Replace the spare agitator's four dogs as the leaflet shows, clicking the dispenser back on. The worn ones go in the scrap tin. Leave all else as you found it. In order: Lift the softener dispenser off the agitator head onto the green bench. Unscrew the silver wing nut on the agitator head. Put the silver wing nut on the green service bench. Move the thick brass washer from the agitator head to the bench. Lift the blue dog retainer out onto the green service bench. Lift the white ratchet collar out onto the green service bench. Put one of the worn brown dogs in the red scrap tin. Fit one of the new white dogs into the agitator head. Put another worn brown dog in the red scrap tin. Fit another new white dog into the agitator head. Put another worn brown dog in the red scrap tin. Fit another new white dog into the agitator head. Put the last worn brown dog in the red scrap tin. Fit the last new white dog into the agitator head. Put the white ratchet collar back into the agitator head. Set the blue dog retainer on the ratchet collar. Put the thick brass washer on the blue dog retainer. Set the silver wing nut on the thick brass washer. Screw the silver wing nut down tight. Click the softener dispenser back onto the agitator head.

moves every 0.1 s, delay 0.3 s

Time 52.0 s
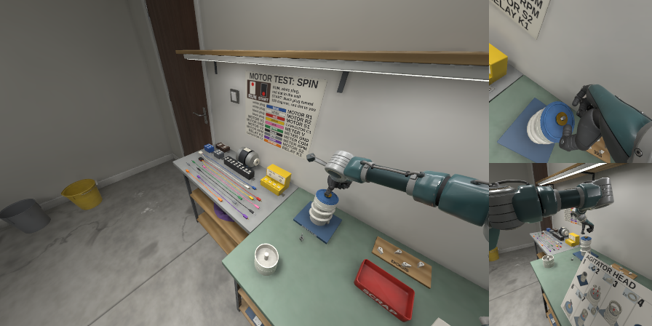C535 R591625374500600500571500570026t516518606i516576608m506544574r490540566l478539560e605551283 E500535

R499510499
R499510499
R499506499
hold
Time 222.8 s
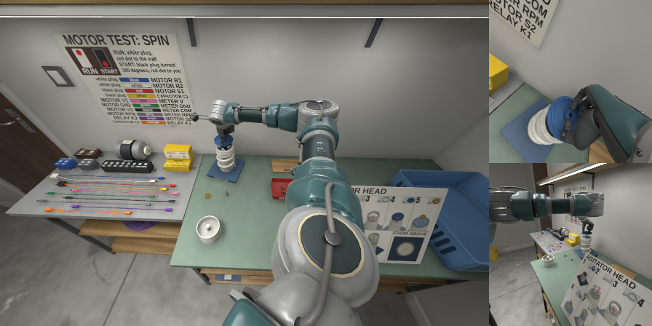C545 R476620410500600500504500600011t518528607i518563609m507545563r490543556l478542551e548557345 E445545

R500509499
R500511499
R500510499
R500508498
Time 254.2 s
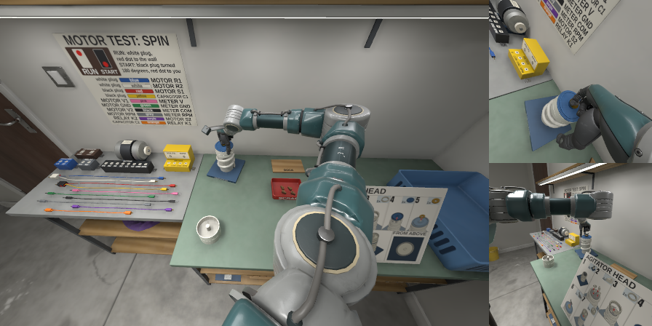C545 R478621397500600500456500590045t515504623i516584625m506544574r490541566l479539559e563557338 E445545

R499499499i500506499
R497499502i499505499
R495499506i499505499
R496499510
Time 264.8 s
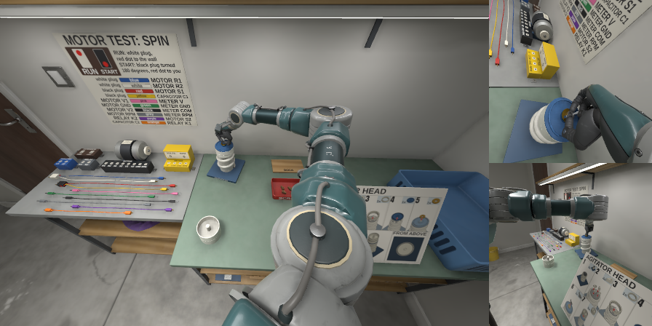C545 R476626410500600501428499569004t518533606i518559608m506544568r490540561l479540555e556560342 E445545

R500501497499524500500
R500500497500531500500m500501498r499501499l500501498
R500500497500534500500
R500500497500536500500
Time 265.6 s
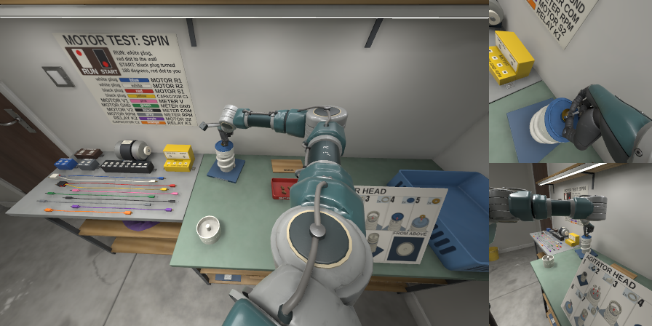C545 R476626410500600500481500598005t517533606i518560608m506545563r490542556l478542551e551561344 E445545

R500500496500536500500
R500500496500536500500e466503507
R500500496500532500500
R499500496500526500500
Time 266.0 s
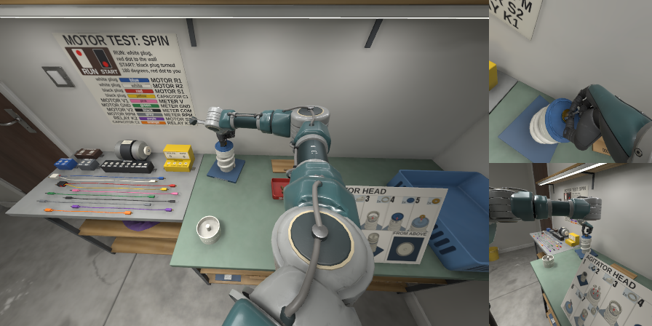C545 R476626409500600500531500595005t515533606i518560608m506545563r490543556l478542551e540563347 E445545

R499500496500517500500
R500500496500508500500
R500500496500503500500t506510495i503486493
hold
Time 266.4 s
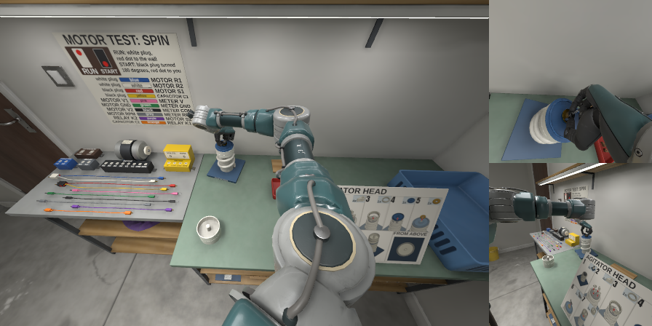C545 R476626409500600500566500575004t514533606i518560608m506545563r490543556l478542551e531563348 E445545

hold
hold
hold
hold
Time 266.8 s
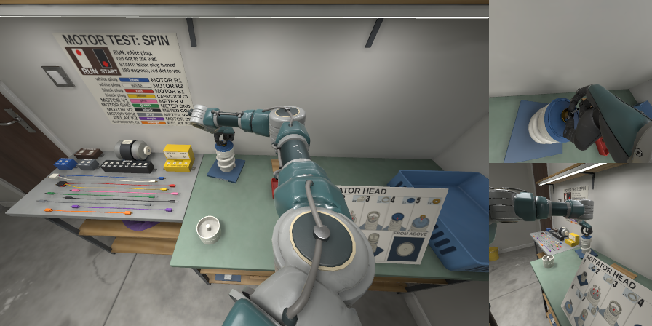C545 R477626409501600500569499572004t516533606i522559609m506545563r490543556l478542551e530564348 E445545

Rt503511495i497486492
hold
hold
R497499499t502506498i493490494
R497498499t501500500i497498499
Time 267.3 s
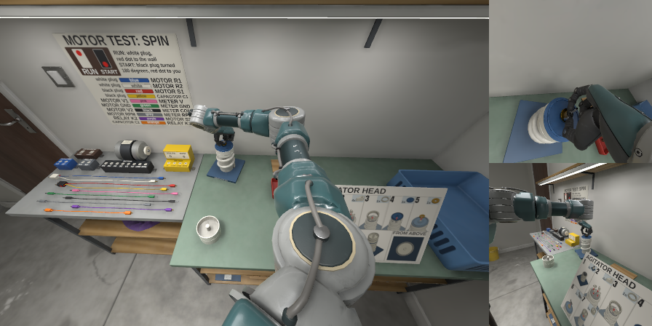C545 R477626409501600500570499572004t517533606i525559609m506545563r490543556l478542551e530564349 E445545

Rt501499500i499502500
Rt502497500i501502500
Rt502497500i501503500
Rt501496500i500504500m500500501
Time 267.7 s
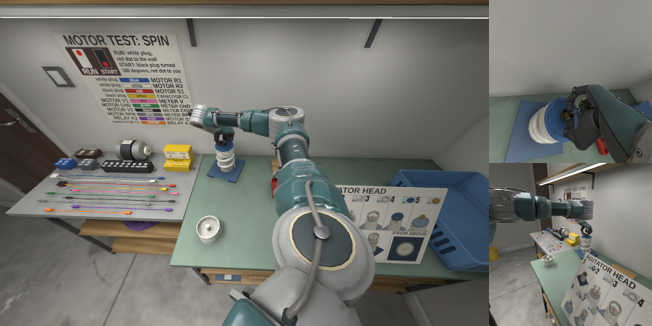C545 R476626409501600500570499572003t515533606i525558609m506545563r490543556l478542551e530564348 E445545

Rt501491501i497510499m500499505r500499502l500499501
Rt500491501i494508499m500498507r500498506l500498505
Rt500495500i494505500m500498508r500498504l500499504
Rt500501499i495500500m500500506r500498507l501499506
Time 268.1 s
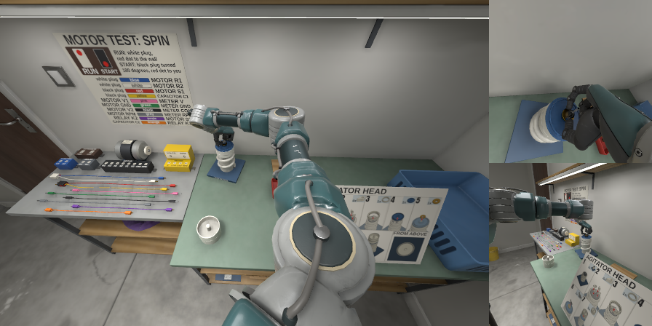C545 R476626409500600500570500572010t517529607i526562609m506545563r490543556l478542551e530564348 E445545

Rt500503499m500501504
Ri497499499r500499505l501499504
R501493498t499495500i497506499m500500502r500500502l500500502
R501483498t498489504i497512503
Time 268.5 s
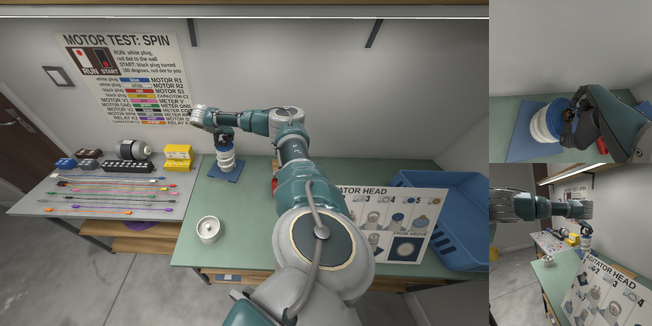C545 R476626409500600500570500572018t517523607i519569608m506543572r490540562l478540556e530564348 E445545

R499475491500498500500t498485511i498517512
R498472480500496500500t499485515i499517517
R497475466500493500500t500482514i499517513
R495482454500490500500t503483507i500515505
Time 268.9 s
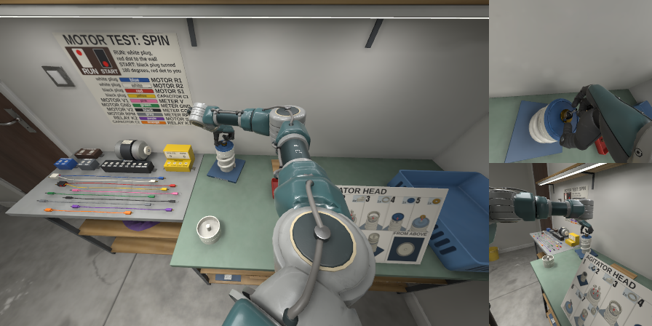C545 R476622409500600500569500572028t516517609i516577610m506543574r490540566l478539559e531562348 E445545

R494491446500488500500t501485501i500512499
R494500444500487500500t499491499e516497497
R494508445499488500500
R494514447499488500500
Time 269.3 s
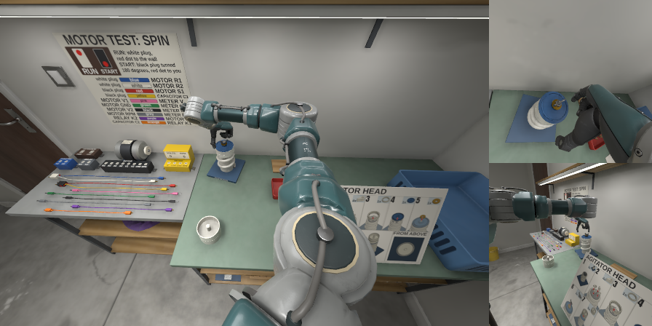C545 R475614397500600501562499578058t516498624i515598625m506543574r490540566l478539559e537560348 E445545

R494520448499488500500
R494522448499488500500
R494523448499488500500
R494523448500488500500
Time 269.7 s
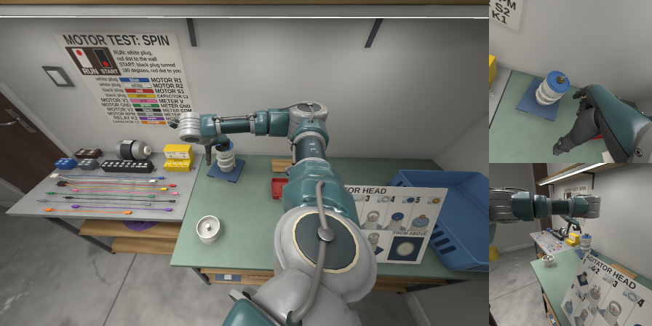C545 R472616375500600501547499588070t515489623i515604624m506543574r490540566l478539559e542560347 E445545

R494523449500489500500e488508502
R494522449499489500500
R494522449499489500500
R495523449500488500500
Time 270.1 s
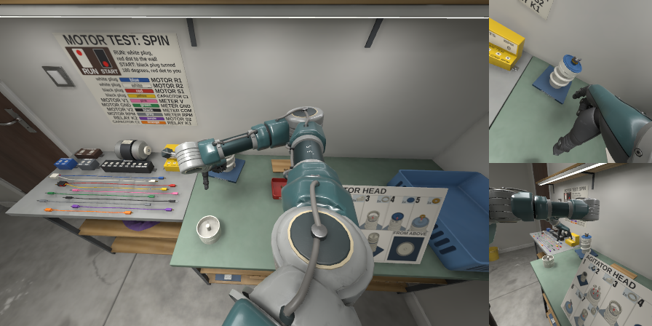C545 R469626351500600501529499596070t515489623i515605624m506543574r490540566l478539559e539564347 E445545

R495524451500489500500
R495525454500490500500
R496525465500492500500e477518497
R498524481
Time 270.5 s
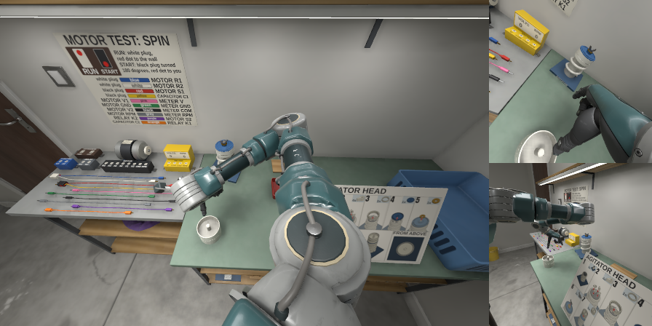C545 R467635333500600500515500599070t515489623i515605624m506543574r490540566l478539559e533569348 E445545

R499518493
R501509498
hold
hold
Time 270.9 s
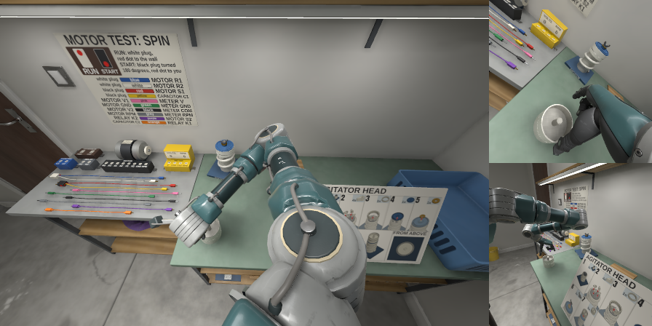C545 R465645319500600501504499600070t515489623i515605624m506543574r490540566l478539559e523578347 E445545

R500499499500499500500
hold
hold
R500500498i501500501
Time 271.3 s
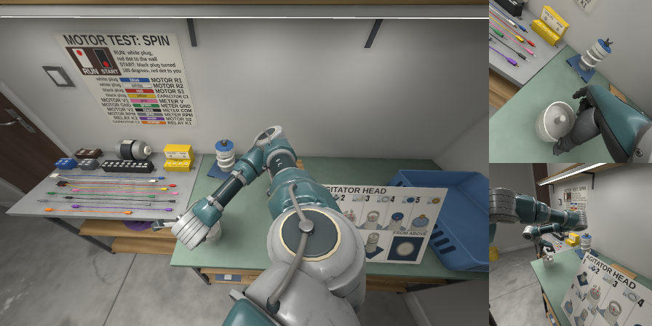C545 R465648319500600500505500600070t515489623i515605624m506543574r490540566l478539559e523579347 E445545

Ri502501500m499501511r500499505l501499501
Rt500499500i504501501m498510532r499501525l502497513
Ri505501501m498538547r497526550l499509538
Rm498560538r497554550l493541547
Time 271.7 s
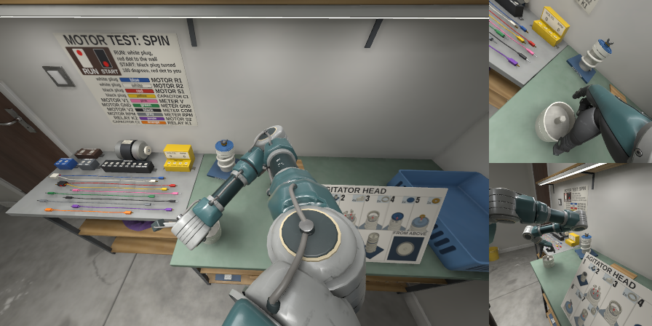C545 R465648319500600500504500600071t515489623i515605624m506543575r490540566l478539559e523579347 E445545

Rm500545519r498564529l492565529
Rm500527502r500538508l494554506
Rm500511499r501518498l499528493
Rr500508499l500509495
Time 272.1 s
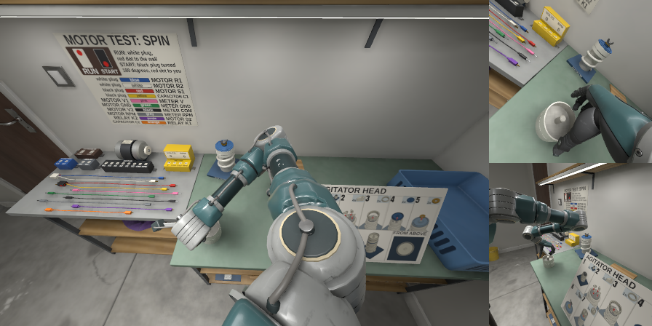C545 R465648319500600500504500600094t515488623i520605624m504588626r487575621l475560606e523579347 E445545

Rm500504500r500506499
R500503498
R500509497
R500513496
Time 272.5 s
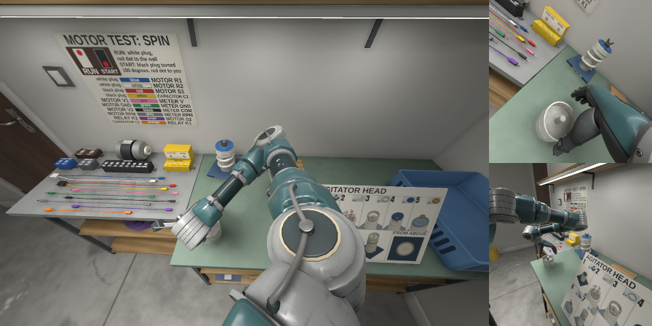C545 R465648319500600500504500600096t515488623i521606624m504606625r488606622l473600604e523579347 E445545

R501514497500501500500
R501514498
R501513499500500500500
R500512499
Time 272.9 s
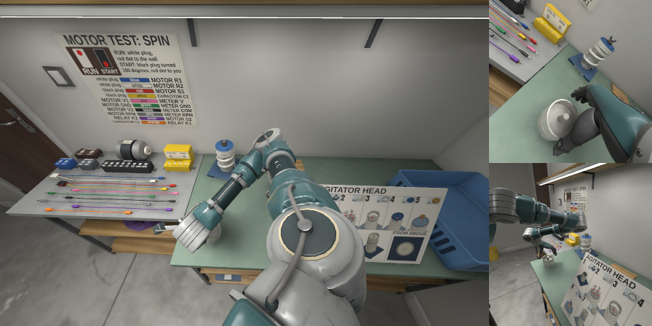C545 R465651318500600500504500600096t515488623i521606624m504606625r488607622l473601604e522580346 E445545

R500512499
R500509498
hold
hold
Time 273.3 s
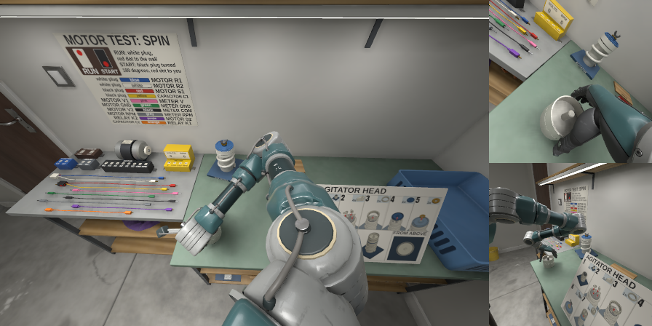C545 R465658318500600500504500600096t515488623i521606624m504606625r488607622l473601604e522584345 E445545

hold
R500500499
Rt500505501i500497501m500499500r500499500l500498501
Rt500511502i500488502m500493500r500494500l500495503
Rt500515501i500484501m500488500r500489500l500495503
Ri500498501m500488500r500489500l500496502
Rt500502500i500498500m500499500l500498501
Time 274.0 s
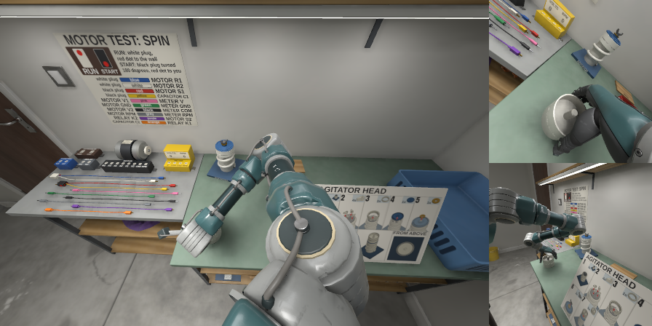C545 R465659318500600500504500600096t515489623i521605624m504606625r488606622l473600604e521584345 E445545

Rt501523502i500486502m500497500
Rt502543497i499470501m500491500
Rt504557491i499467500m500486500
Rm500485500
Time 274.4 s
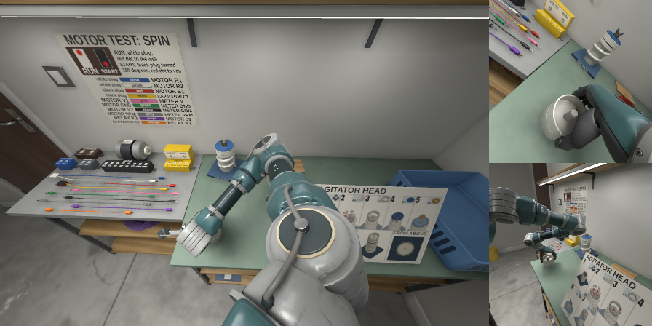C545 R465659318500600500504500600086t515498624i521601625m504597625r488594622l473594608e521584345 E445545

Rt505555489i499465498m501483499r500497500l500498501
hold
Ri499464498
Rr500493500
hold
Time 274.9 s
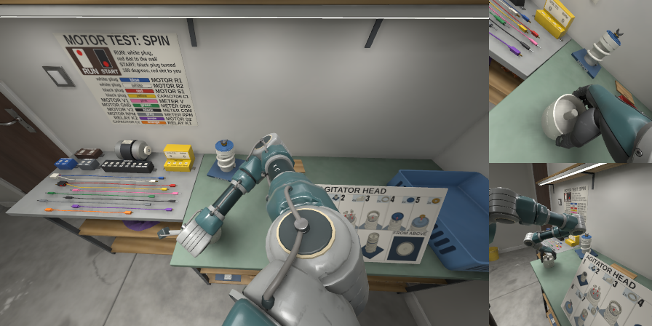C545 R465659318500600500504500600081t515502625i521598625m504597625r488593622l473593608e521584345 E445545

R500492499e500493502
R500482499
R500473502
R501468506
R502466518
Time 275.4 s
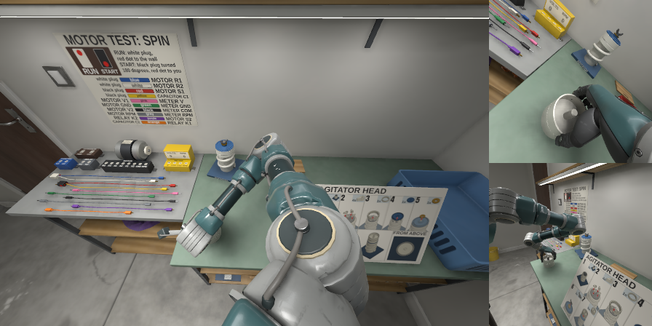C545 R465657318500600500504500600081t516501625i521598625m504597625r487591622l473592608e521582345 E445545

R504466531
R506467540
R506467543t502554489i499463499r501494500
R505467544
